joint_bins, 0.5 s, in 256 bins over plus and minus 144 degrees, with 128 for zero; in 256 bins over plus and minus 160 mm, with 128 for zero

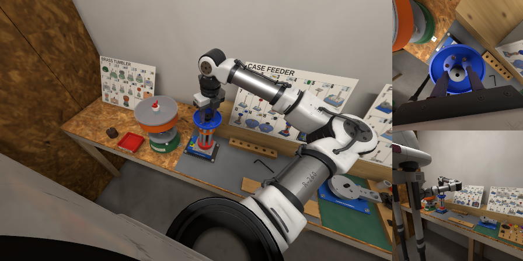R joints 39 97 -77 114 101 -99 23, 653 141 243, 0 0 -100, 81 -59 0, 42. Torso joints 656. Base. Camera 242 29 661, 60 24 -77, 37 -93 0

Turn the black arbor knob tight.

128 129 127 128 128 129 74 98 130 128 128 128
